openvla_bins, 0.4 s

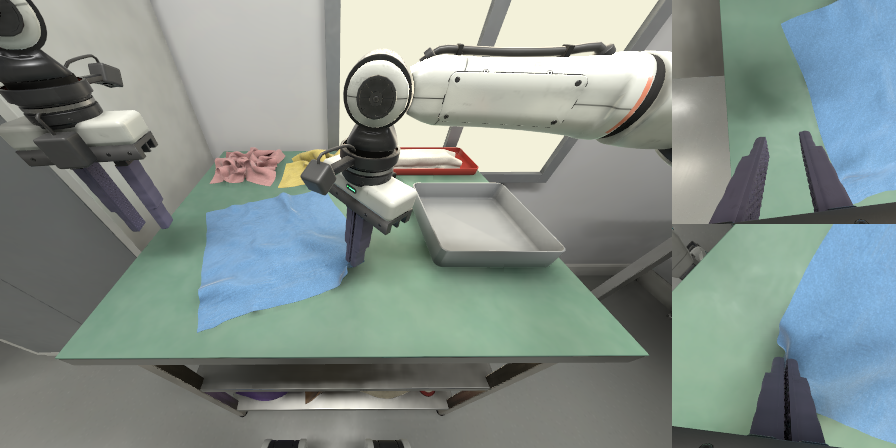R 34 57 397, -3 74 67, -62 -54 56, 2. L -315 -6 379, 0 73 68, 99 -10 11, 34. Base. Head 0 43. Camera 356, 0 -73 -68

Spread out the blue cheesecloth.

145 130 126 131 127 123 6 132 130 125 128 124 126 68 128 128 128 128 128
